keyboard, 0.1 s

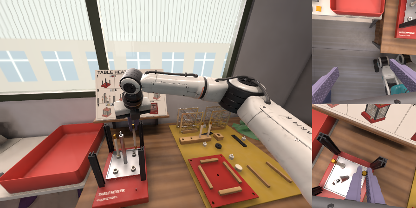R -108 300 407, -15 92 37, 92 -1 38, 11. L -417 136 82, 0 100 0, 94 0 35, 128. Base. Head -21 24. Camera 530, 0 40 92, 100 0 0

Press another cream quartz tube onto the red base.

R> a2 f7 x11
